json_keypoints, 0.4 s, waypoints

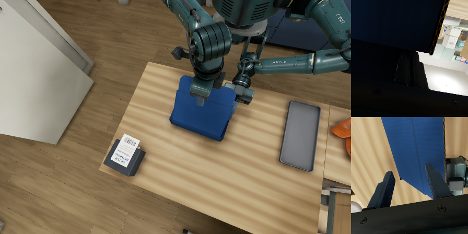R 567 -43 1113, 4 -1 -100, -100 4 -4, 50. L 559 61 966, 98 -9 -15, 9 100 2, 2. Base. Camera 795 -3 1583, -27 -20 -94, -32 94 -11
{"right": {"points": [562.2, -42.0, 1233.1, 601.7, -44.8, 1114.5, 531.8, -41.8, 1111.8]}, "left": {"points": [440.9, 71.4, 984.2, 560.0, 71.5, 966.4, 557.9, 49.6, 965.9]}, "base": [0.0, 0.0, 0.000]}

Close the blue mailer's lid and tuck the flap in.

{"right": {"points": [537.1, -33.9, 1192.5, 573.0, -36.5, 1072.8, 503.0, -33.0, 1072.3]}, "left": {"points": [442.2, 71.2, 982.8, 561.0, 71.3, 963.5, 559.3, 51.4, 963.1]}, "base": [0.0, 0.1, 0.000]}
